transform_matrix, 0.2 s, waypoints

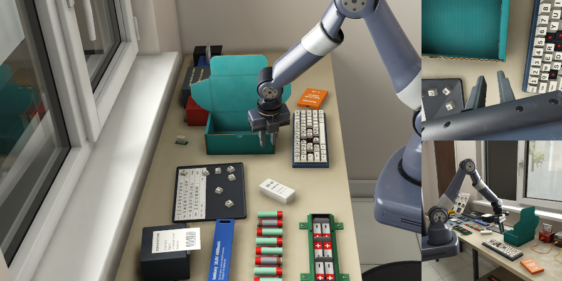R 516 27 71, 15 -17 -97, -74 -68 1, 22. Base. Camera -133 1373 1057, 45 -71 -54, -87 -48 -9
matrix: 0.659 -0.737 0.148 0.516 -0.717 -0.675 -0.173 0.027 0.227 0.008 -0.974 0.071; gripper: 0.022
base: 0.000 0.000 0.000

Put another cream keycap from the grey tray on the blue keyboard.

matrix: 0.770 -0.612 0.179 0.559 -0.596 -0.791 -0.138 0.063 0.226 0.000 -0.974 0.071; gripper: 0.025
